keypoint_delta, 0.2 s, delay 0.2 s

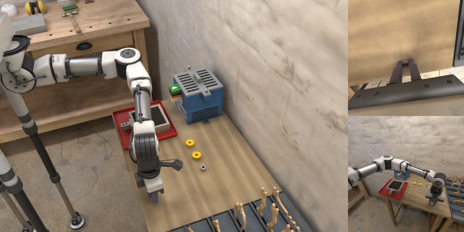R -113 850 611, 0 100 0, 33 0 -94, 19. Base. Camera 865, -4 65 76, 100 6 0

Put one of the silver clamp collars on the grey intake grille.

R506478523503499490497499508 B500500500
